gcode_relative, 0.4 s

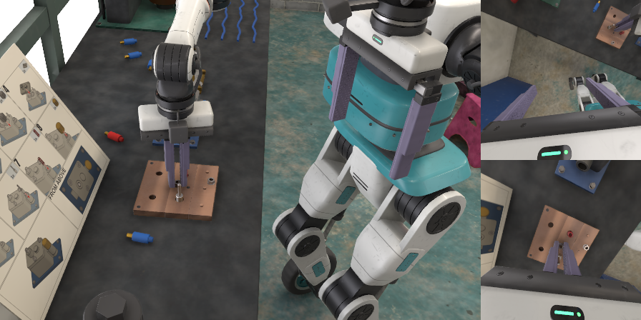R 533 1 36, 0 0 -100, -97 25 0, 12. L 370 310 305, 0 0 -100, 0 -100 0, 128. Base. Camera 802 740 727, -37 -68 -63, -90 44 6

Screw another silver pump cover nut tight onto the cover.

T1 G91 G1 X-6.4 Y-21.3 Z53.0 A0.1 B0.1 C24.2 S0.2
